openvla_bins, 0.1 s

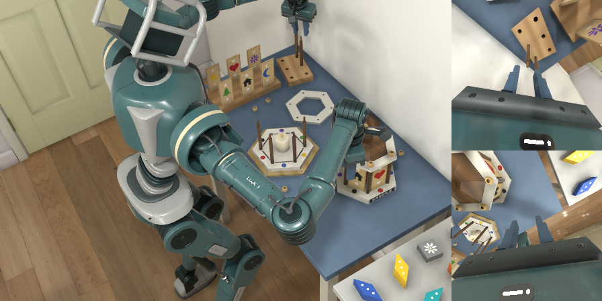R 320 49 1482, 12 66 74, 14 73 -67, 36. L 265 -421 1990, 19 55 81, -86 -31 41, 29. Base. Camera 1413, -12 -66 -74

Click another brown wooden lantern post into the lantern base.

128 128 128 128 128 128 84 129 135 136 128 128 128 68 128 128 128
